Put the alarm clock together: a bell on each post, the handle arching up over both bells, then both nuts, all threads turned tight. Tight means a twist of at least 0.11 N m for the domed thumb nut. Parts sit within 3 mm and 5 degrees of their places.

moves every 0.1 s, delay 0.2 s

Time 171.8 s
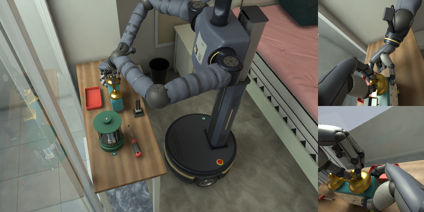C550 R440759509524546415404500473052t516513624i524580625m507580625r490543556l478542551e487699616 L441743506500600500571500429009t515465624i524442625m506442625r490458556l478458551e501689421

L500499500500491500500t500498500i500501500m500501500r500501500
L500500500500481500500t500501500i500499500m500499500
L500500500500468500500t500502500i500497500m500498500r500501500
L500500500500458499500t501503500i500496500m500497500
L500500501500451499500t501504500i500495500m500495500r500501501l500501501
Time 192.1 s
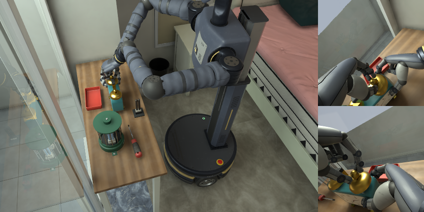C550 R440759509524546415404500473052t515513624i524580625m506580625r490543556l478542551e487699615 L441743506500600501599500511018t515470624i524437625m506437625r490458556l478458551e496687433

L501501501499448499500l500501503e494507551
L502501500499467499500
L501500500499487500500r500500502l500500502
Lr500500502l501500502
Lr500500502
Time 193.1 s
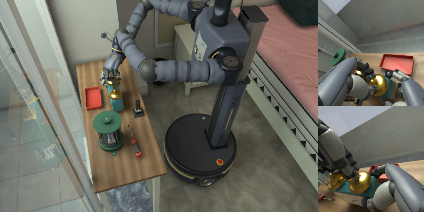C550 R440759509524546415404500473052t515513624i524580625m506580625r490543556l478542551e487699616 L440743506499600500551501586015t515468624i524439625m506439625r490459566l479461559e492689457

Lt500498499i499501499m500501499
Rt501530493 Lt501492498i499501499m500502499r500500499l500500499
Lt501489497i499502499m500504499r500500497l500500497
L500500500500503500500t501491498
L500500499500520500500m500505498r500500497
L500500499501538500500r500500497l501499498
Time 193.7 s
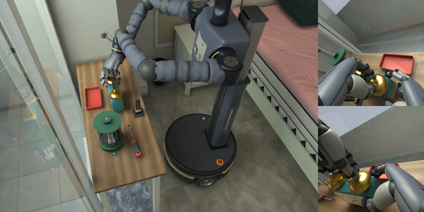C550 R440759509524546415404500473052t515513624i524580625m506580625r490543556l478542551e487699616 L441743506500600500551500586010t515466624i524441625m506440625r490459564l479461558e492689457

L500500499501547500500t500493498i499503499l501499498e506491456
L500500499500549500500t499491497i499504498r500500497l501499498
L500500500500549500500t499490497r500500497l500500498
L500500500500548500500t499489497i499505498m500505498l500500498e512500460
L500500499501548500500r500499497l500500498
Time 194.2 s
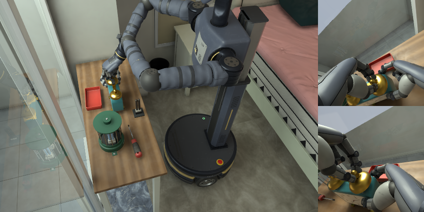C550 R440759509524546415404500473052t515513624i524580625m506580625r490543556l478542551e487700616 L441743506500600499596500529010t516466624i524442625m506441625r490459561l479460555e494686440

L500500499501548500500l500499498
L500500499501545500500e510501478
L500500499501541500500r499499498l500499499
L499499500501530500500
L499499500501515500500
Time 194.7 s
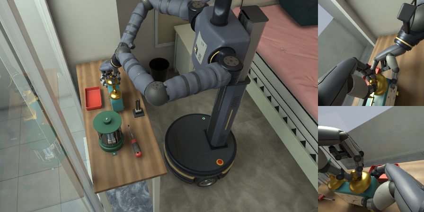C550 R440759509524546415404500473052t515513624i524580625m506580625r490543556l478542551e487699616 L441743506500600499584500446009t516465624i524441625m507441625r490459557l479459552e500687423

Lt498492497i499504499r500499499
Lt498494498i499503499m499504498
Lr500499500
L500499500500495500500t499496499i500502499m500502499
L500500500500488500500t500499500i501500500m501500500r500501500e500492501
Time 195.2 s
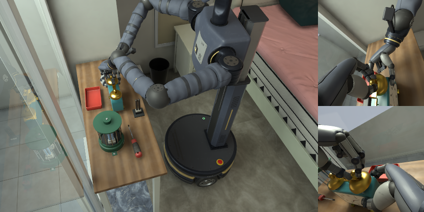C550 R440759509524546415404500473052t515513624i524580625m506580625r490543556l478542551e487699615 L441743506499600500571501430010t516466624i524441625m506441625r490457556l478458551e501689421

L500500500500478500500t500501500i500498500m501498500e497494506
L500500500500466499500t501502500i500497500m500497500
L500500500500457499500t501504500i500496500m500496500
L500500500500450500500i500497500
L500500501499446500500t500502500r500500502l500501501
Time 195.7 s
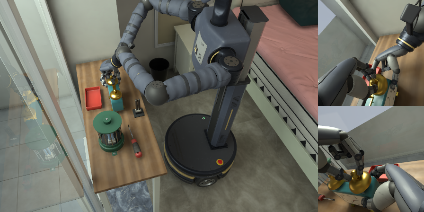C550 R440759509524546415404500473052t515513624i524580625m506580625r490543556l478542551e487699616 L441743506500600500593500463015t516468625i524439625m507438625r490458556l478458551e500686423

L499500501499444500500t499501500m500499500r500500504e485498548
L500501501499443500500r500501503l500502505
L500500500499443500500i500499500r500501506l500501504
L501501500499447499500e494508550
L501501500499467499500r500500504l501500502
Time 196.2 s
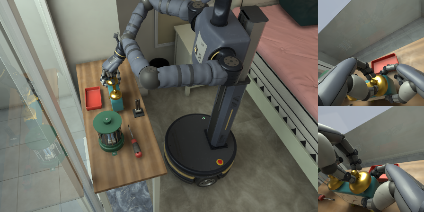C550 R440759509524546415404500473052t515513624i524581625m506580625r490543556l478542551e487699616 L440743506499600501581500559020t516471625i524436625m507436625r490459560l478460554e493686443

L501501500499488499500r500500502
Lr500500502l501500502
L500500500500500500500r500500502l500500502
L500500500
hold
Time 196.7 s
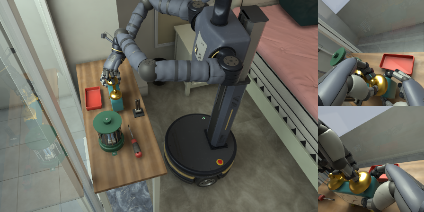C550 R440759509524546415404500473052t515513624i524581625m506580625r490543556l478542551e487699615 L441743506500600500551500586021t516471625i524436625m507436625r490460565l479461558e492688457

Lt499495500i500503500m500505500l500500501
Li500504500
Lt500494500i500504500m500506500
Lt500499500i500504500m500506500
Li500504500m500501499
Li500505500
Lt501493498i499501499m499503498
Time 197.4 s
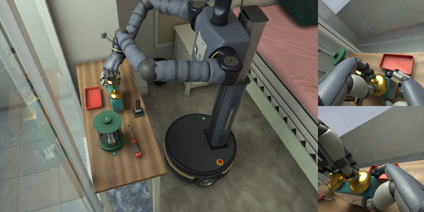C550 R440759509524546415404500473052t515513624i524581625m506580625r490543556l478542551e487699616 L441743506500600500551500586012t515468625i524440625m507441626r490460566l478461559e492688457

Lt501489497i499502499m499506499r500500498l501500498
L500500500500503500500t501489497r500500497
L500500500500520500500i499503499l501500497
L500500500500538500500m500505498r500500497e503492466
L500500499500547500500r500500497l500500498
L500500499501549500500t499491498l500500498
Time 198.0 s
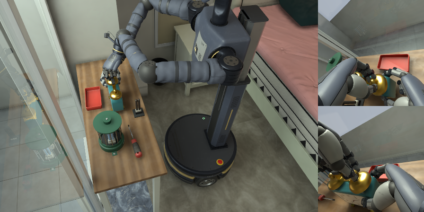C550 R439759509524546415404500473052t515513624i524581625m506580625r490543556l478542551e487699615 L441743506500600500567500574010t516466624i524441625m506442626r490460563l479461557e492688454

L500500500501549500500i499504499r500500497l500500498e511496456
L500500500501548500500t498489497l501499498
L500500500500548500500m500505498r500499497l500499498
L500500500500548500500i499505498l500499498
L500500500501545500500t498488496r500499498l500499498e510500478
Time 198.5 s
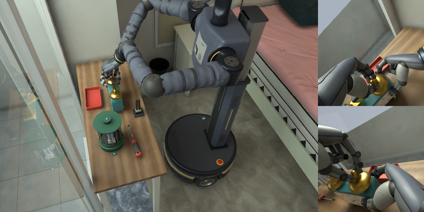C550 R440759509524546415404500473052t515513624i524581625m506580625r490543556l478542551e487699616 L441743506500600500600500493009t516466625i523441625m506443626r490460560l479460554e496685432

L500500499501541500500m500506497r500499498
L500499500501530500500l500499499
L500499500501515500500r499499499
Lt498491497m500505498r499499499e500498500
Lt498492497i500503499
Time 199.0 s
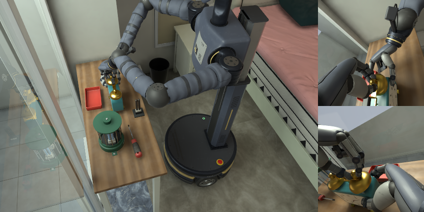C550 R439759509524546415404500473052t515513624i524580625m506580625r490543556l478542551e487699616 L441743506500600500572500431009t515466625i523441625m506442626r490458557l479458551e501688421

hold
hold
hold
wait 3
L501499500500492500500t499496499i500502500m500502499
L500499500500483500500t500501500i500501500m500501500
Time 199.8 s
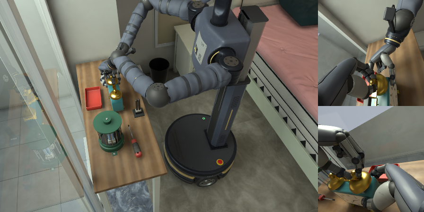C550 R439759509524546415404500473052t515513624i524580625m506580625r490543556l478542551e487699616 L441743506500600501571500430010t515466624i524441625m506442626r490458556l478458551e501687421

L500499500499471500500t500502500i500498500m500499500e496497508
L500500500499461500500t500503500i500497500m500498500
L500500500500454500500t500503500i500496500m500496500
L500500500500448500500t501503500i500497500m500497499e487495533
L500500501499444500500i500499500
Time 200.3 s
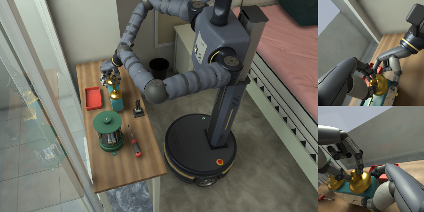C550 R440759509524546415404500473052t515513624i524580625m506580625r490543556l478542551e487699616 L441743506500600500596500471015t514469624i524439625m506439626r490458556l478458551e499686424

L499500501499443500500i500499500m500497500r500500503l501502502e486498551
L500501500499443499500m500498500r500501504l500501503
L500501499499443499500m500499500r500502507l501502506
L501501500499456499500r500500504l500500504
L501500500499479499500i499500500r500500504l500500502
